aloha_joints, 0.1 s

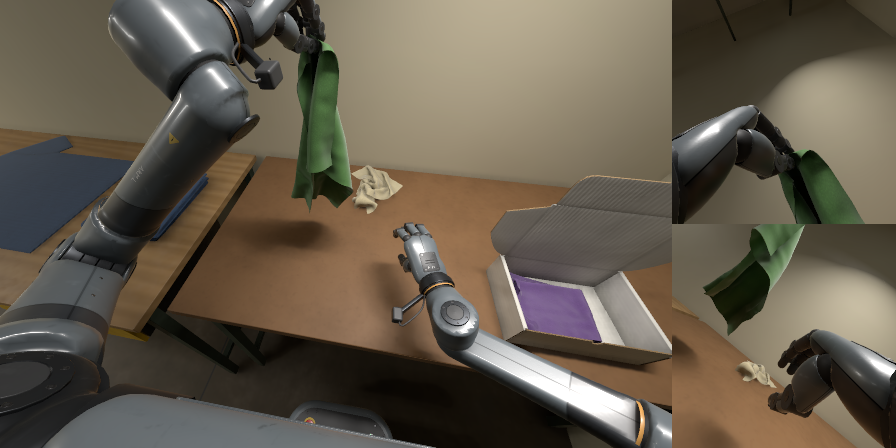R joints 11 60 -58 122 -56 -46 105, 505 -96 134, 68 19 -71, 68 19 71, 40, tips 17 18 124, 26 75 125, 6 75 125, -15 75 121. L joints 40 49 -14 134 24 -61 44, 580 115 534, 75 -31 -58, -54 21 -81, 0, tips 16 -38 124, 24 -51 125, 6 -51 125, -13 -47 121. Torso joints 713. Base. Head 9 49. Camera 127 12 625, 65 10 -75, 15 -99 0
[0.700, 0.857, -0.238, 2.335, 0.418, -1.056, 0.766, 0.00, 0.016, -0.038, 0.124, 0.024, -0.051, 0.125, 0.006, -0.051, 0.125, -0.013, -0.047, 0.121, 0.188, 1.043, -1.016, 2.122, -0.981, -0.794, 1.830, 0.42, 0.017, 0.018, 0.124, 0.026, 0.075, 0.125, 0.006, 0.075, 0.125, -0.015, 0.075, 0.121, 0.713, 0.000, 0.000, 0.000, 0.151, 0.852]

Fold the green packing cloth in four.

[0.700, 0.857, -0.237, 2.335, 0.418, -1.056, 0.766, 0.00, 0.019, -0.060, 0.116, 0.023, -0.038, 0.119, 0.006, -0.045, 0.121, -0.012, -0.048, 0.121, 0.188, 1.043, -1.016, 2.122, -0.981, -0.795, 1.830, 0.42, 0.017, 0.018, 0.124, 0.026, 0.075, 0.125, 0.006, 0.076, 0.125, -0.015, 0.075, 0.121, 0.713, 0.000, 0.000, 0.000, 0.151, 0.852]
